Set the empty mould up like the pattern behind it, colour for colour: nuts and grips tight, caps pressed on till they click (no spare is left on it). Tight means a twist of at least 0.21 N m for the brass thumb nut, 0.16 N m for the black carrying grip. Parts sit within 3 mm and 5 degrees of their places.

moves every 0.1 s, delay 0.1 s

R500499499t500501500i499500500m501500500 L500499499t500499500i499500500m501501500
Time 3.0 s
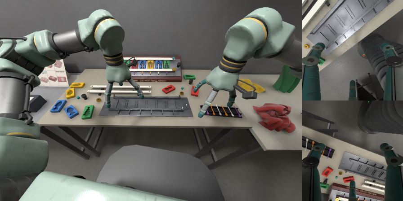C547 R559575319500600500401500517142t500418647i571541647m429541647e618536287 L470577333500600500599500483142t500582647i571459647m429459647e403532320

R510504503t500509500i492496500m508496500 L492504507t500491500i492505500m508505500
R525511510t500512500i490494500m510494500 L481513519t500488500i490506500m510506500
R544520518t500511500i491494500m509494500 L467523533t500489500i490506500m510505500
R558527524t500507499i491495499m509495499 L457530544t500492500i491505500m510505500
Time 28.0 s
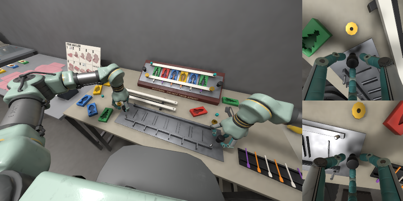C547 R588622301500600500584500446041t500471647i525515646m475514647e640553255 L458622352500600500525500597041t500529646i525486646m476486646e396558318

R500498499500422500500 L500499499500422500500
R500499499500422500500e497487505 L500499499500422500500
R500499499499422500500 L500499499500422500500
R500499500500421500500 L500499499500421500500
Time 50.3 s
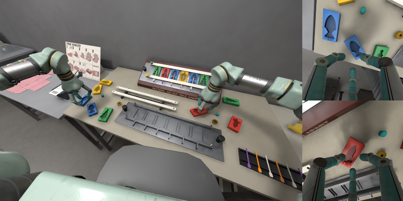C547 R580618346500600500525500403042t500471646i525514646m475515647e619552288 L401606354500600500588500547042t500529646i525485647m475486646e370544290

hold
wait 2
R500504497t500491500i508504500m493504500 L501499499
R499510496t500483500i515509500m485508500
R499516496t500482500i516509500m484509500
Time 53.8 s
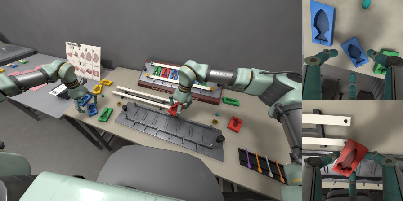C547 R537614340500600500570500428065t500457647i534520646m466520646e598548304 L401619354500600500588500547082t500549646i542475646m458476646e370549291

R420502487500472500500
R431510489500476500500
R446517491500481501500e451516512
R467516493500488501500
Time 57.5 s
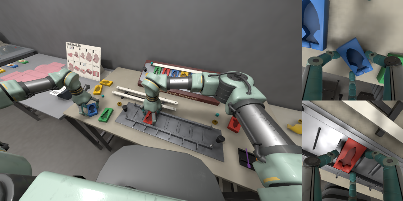C547 R503622335500600500592500462073t500453647i537522646m463522646e570553314 L402629353500600500588500547067t500543646i535479646m465479646e371552292

R560469491500520500500 L502477499i495506499m505506499
R578482489499526500500 L505464499i496506499
R586491488499529500500e575501471 L513454497500503500500
R589496487499530500500e576506464 L534455495500509500500e507483510
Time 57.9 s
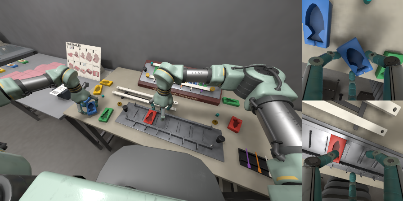C547 R519611333500600501584500446075t500454647i539523646m461523646e585546310 L402623353500600500588500547065t500543647i534479646m466479646e371550291

R589498487500530500500 L557464493500515500500t500492498i497506499m503507499e515483521
R589499487500530500500 L575478491500520500500e524486533
R588500488500530500500 L584488490500522500500e531490540
R588500488500530500500 L587495489500524500500e537492544
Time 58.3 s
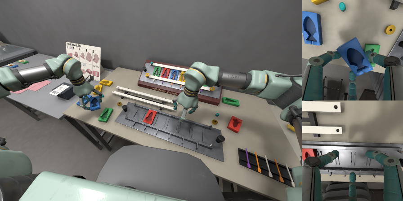C547 R547610330500600500561500421075t500454647i539523646m461523646e610548297 L416611352500600500594500535066t500543646i534480646m466480646e373545296

R588499488500530499500 L588498489500524500500
R588499487500530499500 L588498489500524500500
R589498487500530499500 L588498489500524500500t500491499i498506500
R589499487500530500500 L588499489500524499500
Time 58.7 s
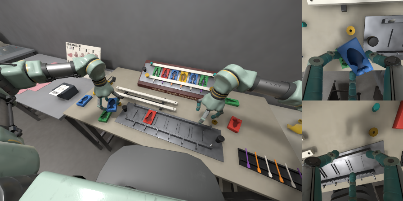C547 R575611326500600501531501405075t500454647i539523646m461523646e628549278 L444610348499600500600501509066t500543646i534480646m466480646e386543309

R589499488500530500500 L588499489500524499500
R588499487500530500500 L588499489500524499500
R587499487499530499500 L587499489500524500500i498506499m502506500
R587498487500530499500 L587499489500524500500
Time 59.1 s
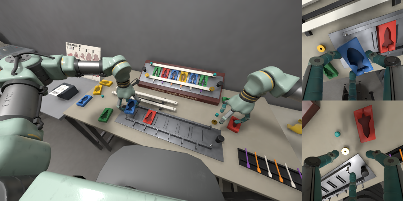C547 R604611322499600500498500400075t500454647i539523646m461523646e638549260 L472611345499600500598501482066t500544647i534480647m466480646e406542324

R587498488500530499500 L587498489500524499500i494504498m506504498
R587498488500530499500 L587498489500524499500
R587499488500530499500 L587498489500524499500
R587499487500530499500 L586499489500524499500
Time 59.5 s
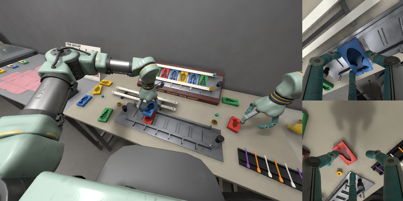C547 R632611318499600500464500407075t500454647i539523646m461523646e642550248 L501611342499600500590501456064t500543647i533479646m468480646e432541332

R585498488500530499500 L585499489500524499500
R580498488500528499500 L579499490500522499500i497506499m503505500
R569498490500524499500 L569498491500519499500
R546498493500516499500 L546498494500513499500
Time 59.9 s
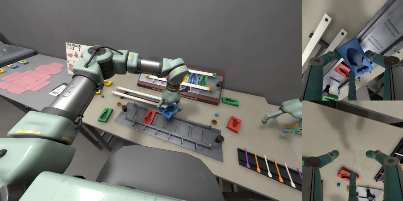C547 R660611314499600500435499424075t500454647i539523646m461523646e642550246 L528611338499600500575500434064t500543647i532479646m468480646e459540333

R523497496 L523498496
R505497499500503499500
hold
Lm503506498
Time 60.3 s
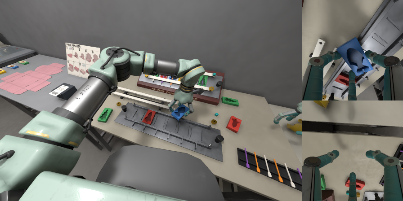C547 R672611313499600500425499434075t500454647i539523646m461523646e641550248 L540611337499600500567500426064t500543647i532480646m468480646e470540330

R499498499
hold
hold
L498499499i498506499m502506499
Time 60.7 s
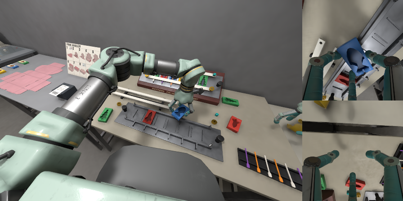C547 R672611313500600500425500434075t500454647i539523646m461523646e641550249 L540611337500600500567500426064t500543647i532480646m468480646e471540330

hold
hold
hold
hold
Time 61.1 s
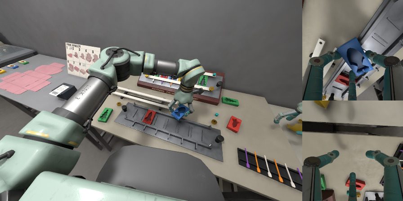C547 R672611313500600500425500434075t500454647i539523646m461523646e641550249 L540611337500600500567500426064t500543647i533480646m468480645e470541330

B500500501
B498497508
B495491522
L499498499i498507499m501506499 B492484539
B489478553
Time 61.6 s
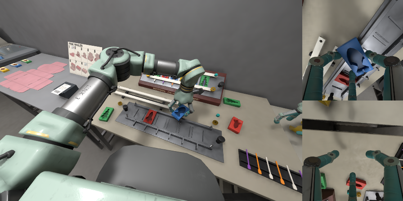C547 R672611312500600500425500434075t500454647i539523646m461523646e642550248 L540611337500600499567500426064t500543647i533480646m468480645e471540330

B487474563
B486471570
B486470573
B486470572
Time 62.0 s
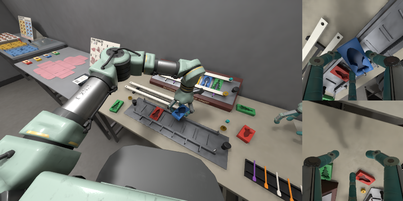C547 R672611313500600500425500434075t500454647i539523646m461523646e641550249 L540611337500600500567500426064t500544647i533480646m468480645e471540330

B487473567
R498498499 B488476558
B490482546
B494488531
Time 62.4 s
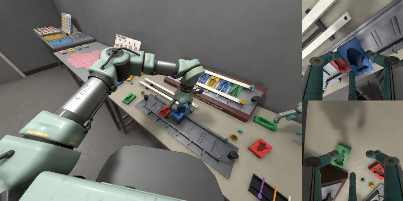C547 R672611313500600500425499434075t500454647i539523646m461523646e641550249 L540611337500600500567500426064t500544647i533480646m468480645e470541330

B497494514
hold
hold
hold
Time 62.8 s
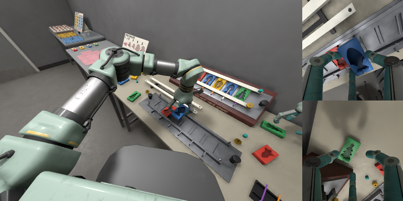C547 R672611313500600499425499434075t500454647i539523646m461523646e641550249 L540611337500600500567500426064t500544647i533480646m468480645e470541330

hold
hold
hold
hold
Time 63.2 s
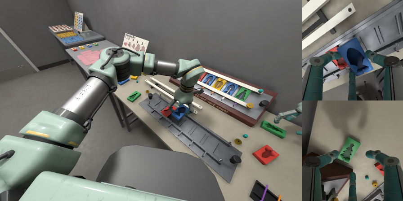C547 R672611313500600500425500434075t500454647i539523646m461523646e641550248 L540611337500600500567500426064t500544647i533480646m468480645e470541330

hold
R496512502t500497499i503502500m497502500 L497506500i499506499m500506500
R495527505500499500500 L496514500
R495539505 L495522500500499500500
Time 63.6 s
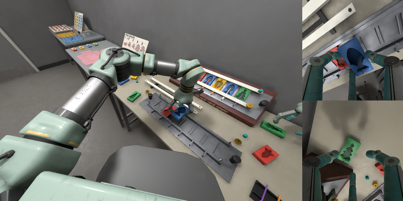C547 R672613313500600500425500434078t500452647i541523646m459524646e641551249 L540612337500600500567500426064t500544647i533480646m467480646e470541330

R496542504 L495524501
R497535502 L496522501
R497527500 L498519500
R498515498 L498517499
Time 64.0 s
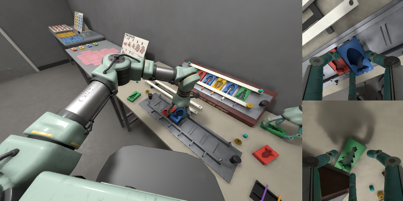C547 R671626314499600499426499433082t500451646i542524646m458525646e640556251 L539620338500600500567500426064t500544647i533480646m467480646e470546331

R498506498 L499516498
L499515498
L499512499
hold
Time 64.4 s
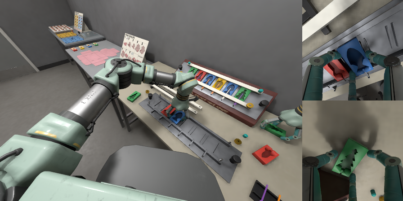C547 R671629315500600500426499433082t500451646i542524646m458525646e640558251 L539625338500600500567500426064t500544647i533480646m467480646e470550331

L498503499
hold
hold
hold
L499499499
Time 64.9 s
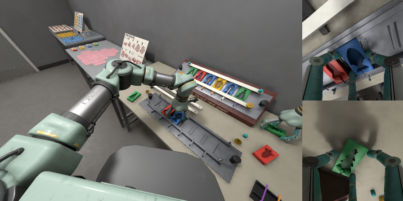C547 R671629315500600500426499433082t500451646i542524646m458525646e640558251 L539627338500600500567500426064t500544647i533480646m467480646e470551331

R497498499
R497497499
R497497499
hold
hold
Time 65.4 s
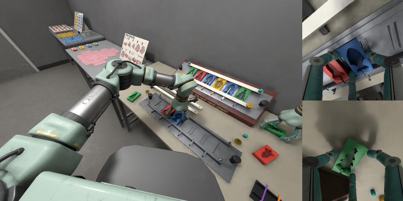C547 R670629315500600500426499433082t500451646i542524646m458525646e640558251 L539627338500600500567500426064t500544647i533480646m467480646e470551331

Rt500504500i497498500m503498500 L499498499t500492499i499505500m501504500
R498499499t500512500i490494500m510494500 Lt500497500i500502500m500502500
Rt500512500i490494500m510494500 Lt500501500i501500500m499500500
Rt500499500i499500500m501499500 L499496499t500502500i502499500m498499500
Rt500502499i498498499m502497499 L499490499t500503500i503499500m497499500
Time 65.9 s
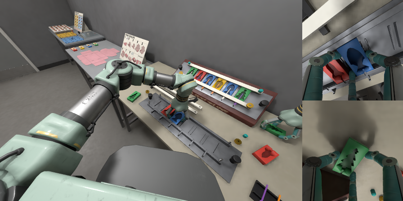C547 R670629315500600500426499433068t500457647i535521646m464522647e640558251 L539627338500600500567500426066t500545647i533479646m467480646e470551331

Rt500505499i496496499m504496499 L498481499t500503500i503499500m497499500
R499497498t500505499i495496499m505496499 L494468498500499500500
R499493498t500508499i493495499m508495499 L486459497500497500500t500499500i503498500m496498500
R499486498i493495499 L465460495500492500500i503499500
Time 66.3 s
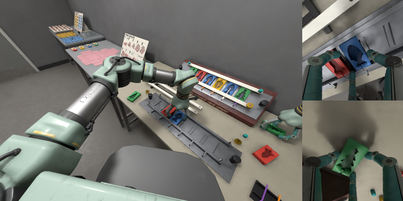C547 R670629314500600500426499433067t500456646i534521646m465521646e640558251 L538620338500600500568500426072t500548647i536478646m464479646e470548331

R498477499t500509499m506495499 L443468491500487500500i503499500
R496463499501498499500m503495499 L424481490500484500500e427491507
R490451500500495499500 L416490488500482500500m499500500
R472447500500482500500i497494499m503494499 L414496488500481500500
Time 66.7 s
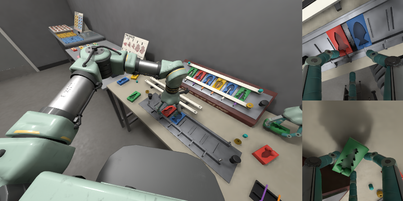C547 R670622314500600500426500433063t500457646i532521646m468521646e640556250 L521611336500600500577500436075t500547647i539477646m461477646e454540333

R451453501500468500500 L414499487500481500500
R431468501500454500500 L415499487500481500500
R419482501500446500500 L414499487499481501500
R413493501500442500500 L414499488499481501500
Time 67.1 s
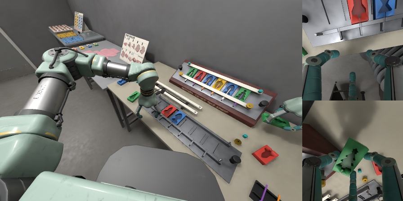C547 R655608315501600500455501411063t500457647i532521646m468520646e642550246 L493611332501600501589499454075t500547647i539477646m461477646e427541331

R411497501500441501500 L414499488499481501500
R410499501500440501500i498493499m502494499 L414499488500482500500
R409499501499440501500 L414499487500482500500
R409499501499440501500 L414499487500481501500
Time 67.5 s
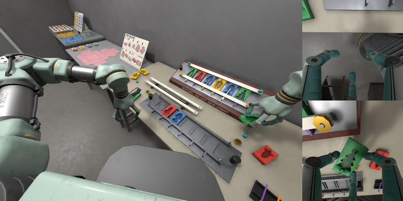C547 R627608316501600500519500402064t500457647i532520646m468520646e642549246 L466611329501600500597499474075t500547647i539477646m461477646e400542321

R409498501499440501500 L416499487500481501500
R410498501500441501500 L422499488500483501500
R412499501500442501500 L432500489499485500500
R418499501500446501500e474492551 L454499493500490500500
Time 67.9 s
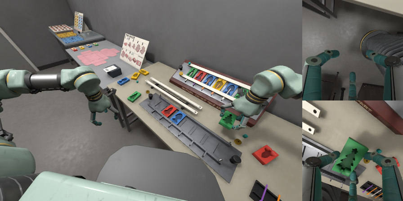C547 R598608318500600500576499435064t500457647i532520646m468520646e639548258 L440611326500600500600500494075t500547647i539477646m461477646e377544301

R429499501500452501500e474491546
R452499500500467501500 L492499498500498501500
Ri498493499m501493499
hold
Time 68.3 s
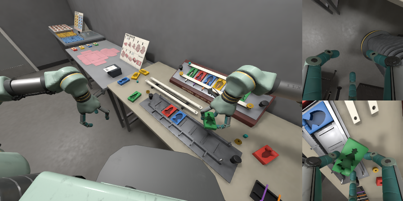C547 R577607318500600500598500480064t500457647i532520646m468520646e632544273 L431611325501600500600499501075t500547647i539477646m461477646e370545290

R499498498
hold
R500498499
B501502497
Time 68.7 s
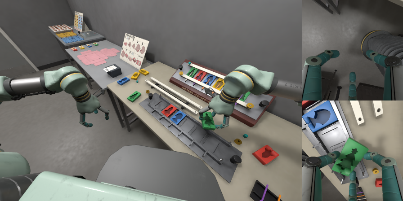C547 R575607318500600500598500483064t500456647i532520646m467519646e630544274 L431611324500600500600500501075t500547647i539477646m461477646e369545290

B503507488
B505514475
B509522462
B512529450
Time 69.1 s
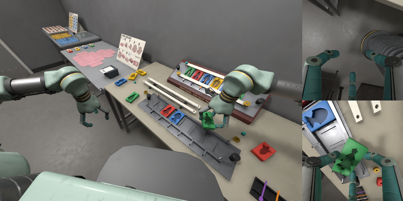C547 R575607319499600500598501482064t500456647i532520646m467519646e630544276 L431611325500600500600500501075t500547647i539477646m461477646e369545289

B515535440
B517539431
B519543425
B520545421
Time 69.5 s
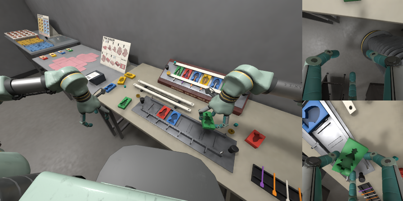C547 R576607319500600500598500482064t500456647i532520646m467519646e631544277 L431611325500600500600500501075t500547647i539477646m461477646e370545286

B521545420
B520544421
B519542425
B517539431
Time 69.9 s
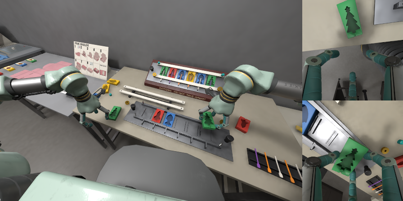C547 R576607319500600500598500482064t500456647i532520646m467519646e631544277 L431611325500600500600500501075t500547647i539477646m461477646e370545286

B515535439
B512530449
B509523461
B506515474
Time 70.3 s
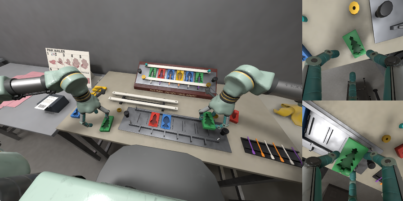C547 R576607318500600500598500482064t500456647i532520646m467519646e632544275 L431611324500600500600500501075t500547647i539477646m461477646e370545288

B503507487
hold
hold
hold
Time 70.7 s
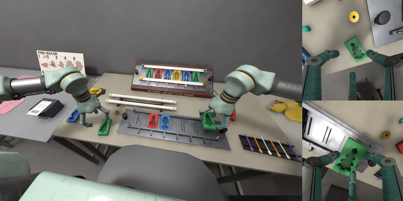C547 R576607318500600500598500482064t500456647i532520646m467519646e631544274 L431611324500600500600500501075t500547647i539477646m461477646e370545290

hold
hold
hold
hold
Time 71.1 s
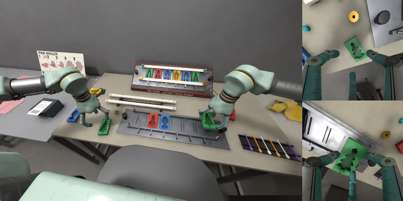C547 R576607318500600500598500482064t500456647i532520646m467519646e630544274 L431611324500600500600500501075t500547647i539477646m461477646e370545290

hold
R501510498 L502513496t500502500i503499501m497498501
R501521497 L502527493i503498501
R501531497500499500500 L502540493
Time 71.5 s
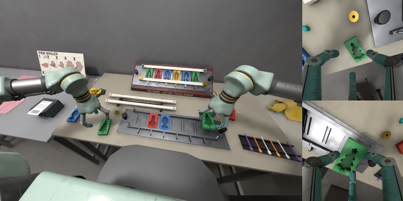C547 R576609318500600500598500482064t500456647i532520646m467519646e630544274 L431613324500600500600500501078t500547647i541477647m459476647e369546291

R501533497 L501541495500499500500
R501529497 L501535497
R501524498 L500527498
R501519498 L500515498
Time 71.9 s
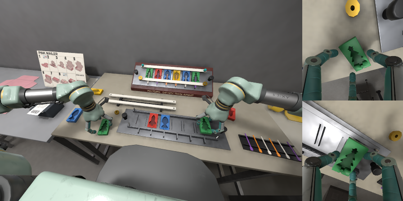C547 R576619318500600499599500483064t500456647i532520646m467519646e631550274 L431626323500600499600500502081t500548647i542475647m458476647e370551292

R500518499 L500507499
R500515499
R500513499
R500507499
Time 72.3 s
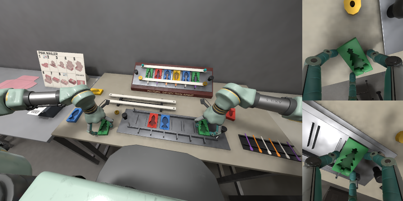C547 R576625318500600499599500483064t500456647i532520646m467519646e630554275 L431629323500600500600500502081t500548647i542475647m458476647e370552292

hold
hold
hold
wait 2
R501499499
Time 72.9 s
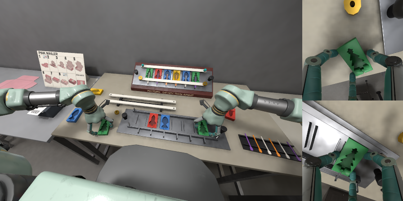C547 R576627318500600500599500483064t500456647i532520646m467519646e630555275 L431629323500600500600500502081t500548647i542475647m458476647e370552292

R502500499
hold
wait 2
Rt500507499i499496500m501496500 Lt500496500i497502500m503502500
R501498499t500503500i500499500m500499500 Lt500488500i490506500m510506500
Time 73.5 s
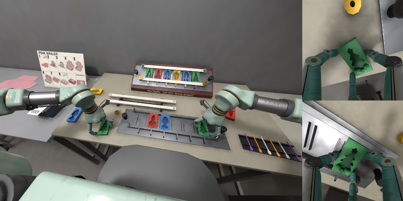C547 R576627318500600500599500483064t500456647i532519646m467519646e631555275 L431629323500600500600500502081t500548647i542475647m458476647e370552292

Rt500499500i501500500m499500500 L500500499t500488499
R501497499t500498500i502501500m498501500 Lt500498499i498502499m502502499
R500490499t500497500i503502500m497502500 Lt500496498i496504498m504504498
R501482498i503502500m497502500 L500499499t500494498i495505498m506506498
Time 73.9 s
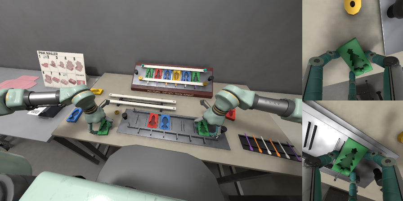C547 R576627318500600500599500483067t500454647i533520646m467520646e631555274 L431629323500600500600500502069t500543647i536478647m464478647e370552292

R505470496500501500500t500498500 L501497499
R514463491500504500500t500501500i504502500m496502500 L501494499t500491499i494506499m506506499
R532466480500510500500 L501487498
R551474470500515500500t500502499i503501500m497501500 L501480498i495506499
